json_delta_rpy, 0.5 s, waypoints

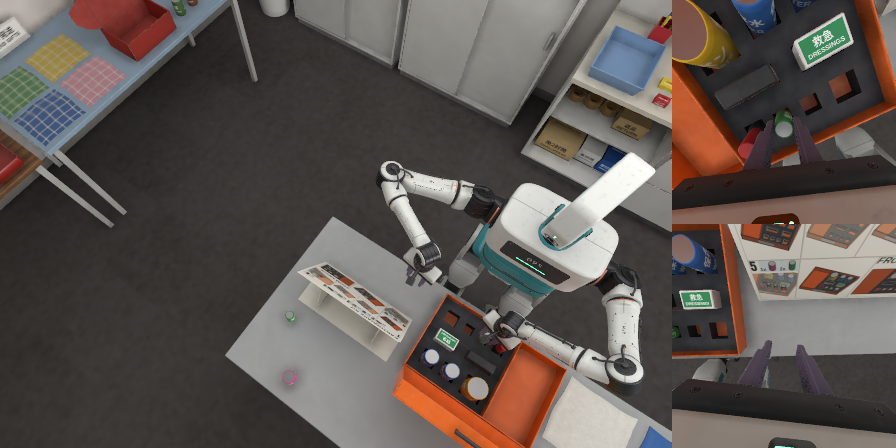R 330 -280 193, 0 0 -100, -16 -99 0, 44. L 330 48 87, 0 0 -100, -32 -95 0, 32. Base. Camera 836 -236 1675, -32 -25 -92, -59 81 -2

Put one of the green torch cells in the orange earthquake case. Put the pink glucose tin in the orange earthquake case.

{"right": {"position": {"x": 0.9, "y": -0.3, "z": -1.0}, "rotation": {"roll": -0.1, "pitch": -0.4, "yaw": -0.9}}, "left": {"position": {"x": 0.0, "y": 0.0, "z": -8.0}, "grip": 0.00}, "base": {"forward": 0.2, "left": 0.0, "turn_left": 0.0}}
